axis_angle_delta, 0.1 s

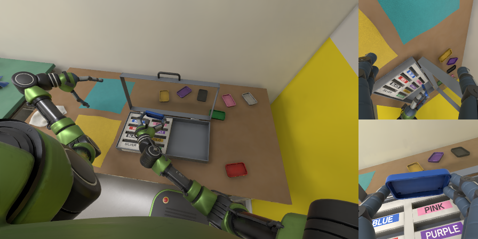R 483 225 958, 96 -4 -29, -8 -99 -12, 91, tips 0 -55 146, 12 57 146, -12 49 147. L 524 553 1032, 31 -45 -84, 78 -39 49, 126, tips 0 75 145, 12 -74 147, -12 -74 147. Base. Camera 101 17 1599, 52 10 -85, 19 -98 0

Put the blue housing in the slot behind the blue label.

right position: 0.4 4.7 -1.1; rotation: -0.78 -0.25 0.57 4.4; gripper: 7.6; thumb: 0.0 1.1 0.1; index: 0.0 -1.4 0.1; middle: 0.0 -0.2 0.0
left position: 0.0 0.0 0.0
